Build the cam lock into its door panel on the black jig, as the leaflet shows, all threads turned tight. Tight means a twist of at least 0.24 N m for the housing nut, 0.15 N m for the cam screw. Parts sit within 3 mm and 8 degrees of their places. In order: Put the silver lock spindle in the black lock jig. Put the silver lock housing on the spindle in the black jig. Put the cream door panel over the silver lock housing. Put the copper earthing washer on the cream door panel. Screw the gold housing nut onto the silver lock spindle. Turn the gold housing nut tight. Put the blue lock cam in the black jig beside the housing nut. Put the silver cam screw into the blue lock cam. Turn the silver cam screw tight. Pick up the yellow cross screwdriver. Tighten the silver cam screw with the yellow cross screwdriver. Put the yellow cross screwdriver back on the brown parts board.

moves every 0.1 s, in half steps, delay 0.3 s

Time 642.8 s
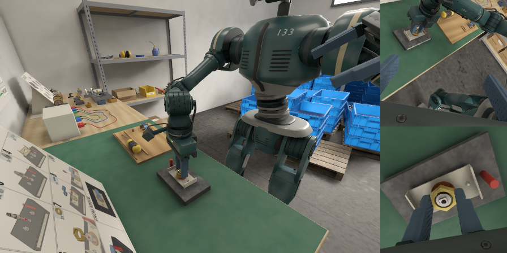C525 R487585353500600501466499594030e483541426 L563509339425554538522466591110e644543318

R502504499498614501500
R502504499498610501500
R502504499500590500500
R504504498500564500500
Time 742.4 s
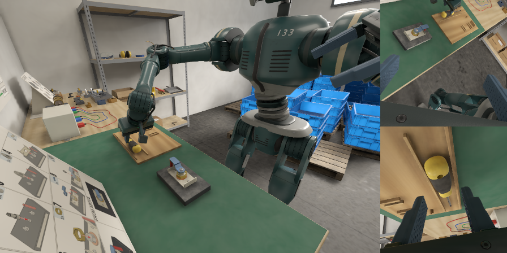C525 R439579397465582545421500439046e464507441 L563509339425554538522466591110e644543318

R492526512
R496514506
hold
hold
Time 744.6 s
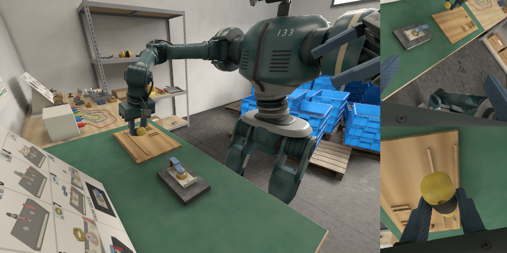C525 R448566390482597518429500429033e461501453 L563509339425554538522466591110e644543318

R575438430467478451500
R576436432471478449500
R575434435472478449500
R576432437474478448500
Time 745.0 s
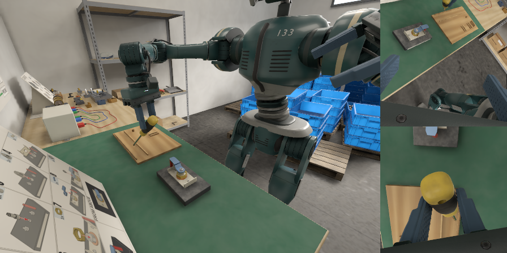C525 R463553375514599490442500419033e461502454 L563509339425554538522466591110e644543318

R573444440478480451500
R565464447481482454500
R548490463486488467500
R523514482493494483500e507518486
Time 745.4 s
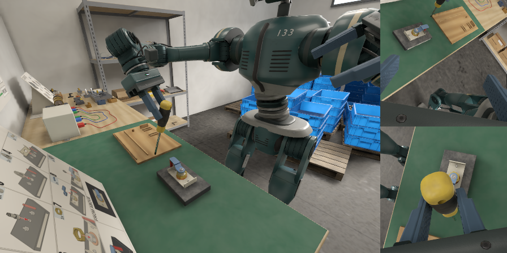C525 R481537359555580475458500409033e463507443 L563509339425554538522466591110e644543318

R507520495
R500514500
R500506500500500500500
hold
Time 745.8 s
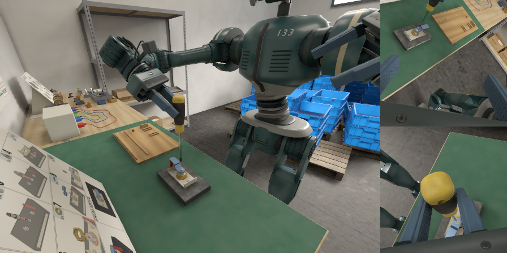C525 R489535353571565474465500406033e465511439 L563509339425554538522466591110e644543318

hold
R497502499
R497506497
R498514496
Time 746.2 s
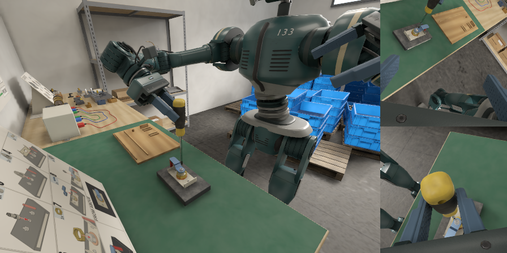C525 R489537352572565474465500406033e465512439 L563509339425554538522466591110e644543318

R499518498
R500516500
R500512500
R500510500
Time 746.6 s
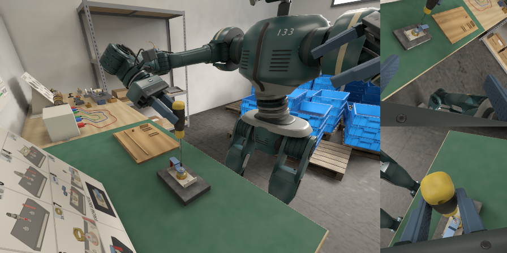C525 R488539352572565474466500406033e465512438 L563509339425554538522466591110e644543318

R499510498
R500512500
hold
R500516500503500501500
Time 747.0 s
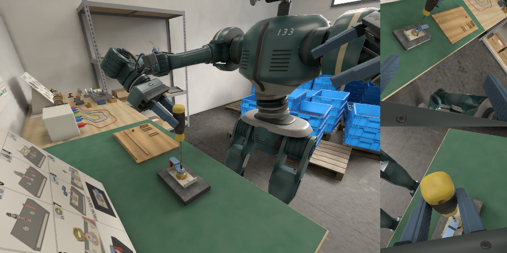C525 R488541352572565474465500406033e466514438 L563509339425554538522466591110e644543318

R500516500503502501500
R500518500501514502500
R500520500501528502500
R498520501501536502500
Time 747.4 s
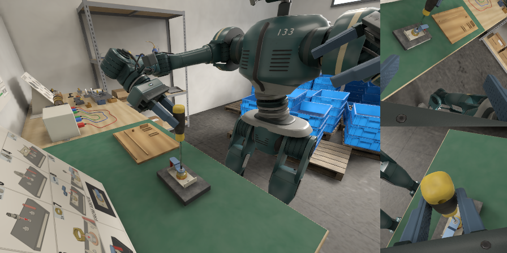C525 R488541352572564474465500406033e466514438 L563509339425554538522466592110e644543318

R498520501503538501500
R498520501505538502500
R500518500503536503500
R499518503503536503500
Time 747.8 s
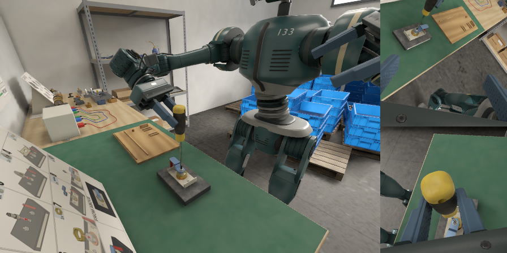C525 R488541352565564459447499415033e464515445 L563509339425554538522466591110e644543318

R499518503504538500500
R498518501504538500500
R498518501504538500500e495482530
R498518501504538500500
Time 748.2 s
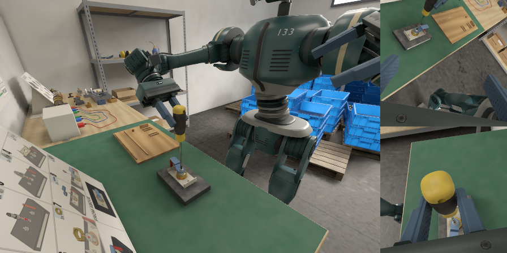C525 R488541351550564442425499434033e462515457 L563509339425554538522466591110e644543318

R499518503504538500500
R499518503504538500500
R497518503504538500500
R496518502506538498500
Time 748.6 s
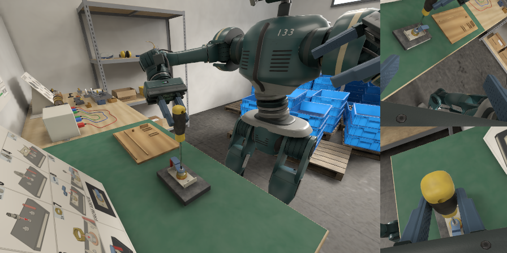C525 R488541351533563430410499456033e461511463 L563509339425554538522466591110e644543318

R496518502506536498500
R498516501506524498500e500492494
R499516503506512498500e499494498
hold
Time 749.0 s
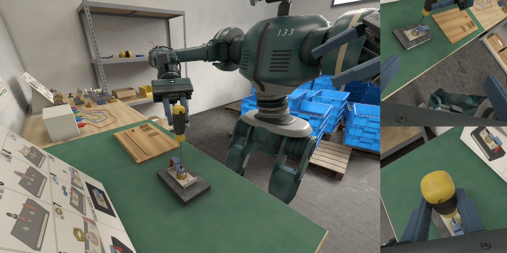C525 R488541351515563424402499480033e461508465 L563509339425554538522466591110e644543318

hold
R501516502506490498500
R501516502506476498500
R502514504506468498500
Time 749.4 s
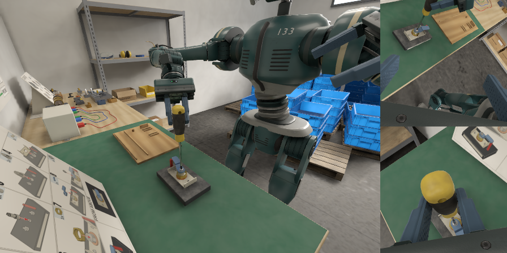C525 R488541351512563424401500484033e461507465 L563509339425554538522466591110e644543318

R502512504506466500500
R503512503506466500500
R503508501504468500500
R503504501504480500500
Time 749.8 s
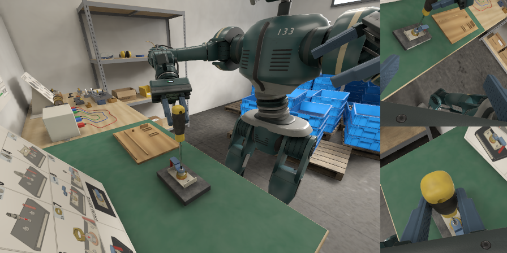C525 R488541351527564428407500465033e461507464 L563509339425554538522466591110e644543318

R501496502
R501480502502498499500
R497466503503500501500
R483464516512498508500
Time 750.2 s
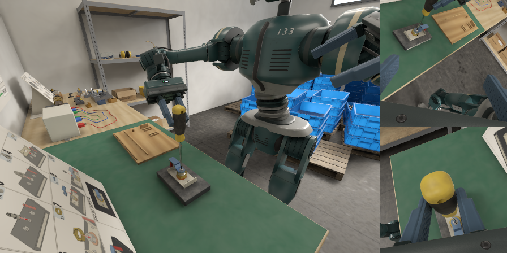C525 R488541351537565434413500451033e461509462 L563509339425554538522466591110e644543318

R466474533523498514500
R447510550537496522500
R433548564546496527500
R429566568549496530500
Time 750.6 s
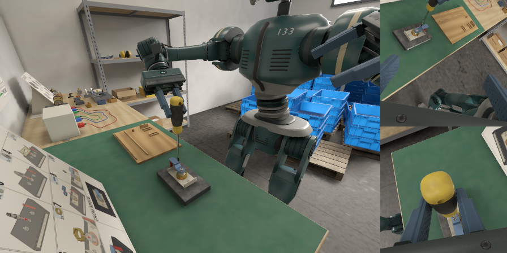C525 R485534355535572440413500450032e460503461 L563509339425554538522466591110e644543318

R427568571549496530500
R427564571550494532500e502480480
R429562568548494532500e503484475
R429562568548494532500e504488477
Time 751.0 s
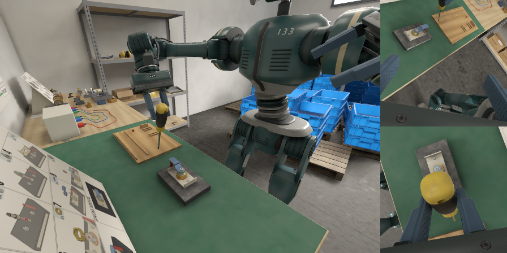C525 R473545367522591466415501448032e460499460 L563509339425554538522466591110e644543318

R429560568546496533500
R427558569546496533500
R426556567546494533500
R428556566547494535500
